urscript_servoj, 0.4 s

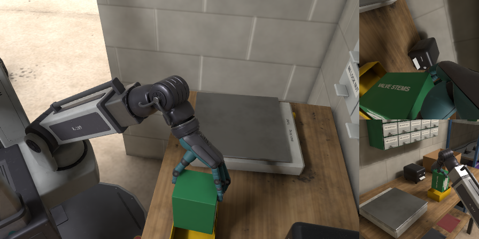R joints 60 124 46 -18 -85 -29, 258 -508 187, -45 -29 -85, 66 -75 -9, 93, tips 18 -11 121, 21 99 119, 4 97 124, -13 97 121, -28 94 102. Torso joints 478. Camera -8 -808 797, 41 59 -70, 82 -57 0
servoj([1.0487, 2.1718, 0.046, -0.3086, -1.4845, -0.4990])
rq_move(0)
set_thumb([0.018, -0.011, 0.121])
set_index([0.021, 0.099, 0.119])
set_middle([0.004, 0.097, 0.124])
set_ring([-0.013, 0.097, 0.121])
set_little([-0.028, 0.094, 0.102])
set_torso([0.478])

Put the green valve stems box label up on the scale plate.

servoj([1.0465, 2.1918, 0.053, -0.3133, -1.5031, -0.5054])
rq_move(39)
set_thumb([0.015, 0.025, 0.122])
set_index([0.021, 0.078, 0.122])
set_middle([0.005, 0.071, 0.121])
set_ring([-0.013, 0.090, 0.122])
set_little([-0.027, 0.094, 0.102])
